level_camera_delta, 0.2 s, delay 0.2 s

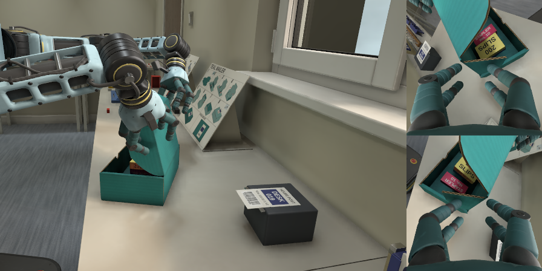R -97 223 648, 13 77 62, 81 -45 38, 42, tips 19 -29 131, 19 29 131, -19 29 131, -19 -29 131. L -76 223 900, 2 77 -63, -74 44 51, 42, tips 18 30 131, 19 -29 131, -19 -29 131, -19 29 131. Base. Camera 397, 2 31 95, 100 -6 0

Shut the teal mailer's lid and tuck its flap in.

R473514522500500500501t500500501i500500500m500500500r500501500 L470514483499500499499t501499501i500500500m500500500r500500500 B500500500
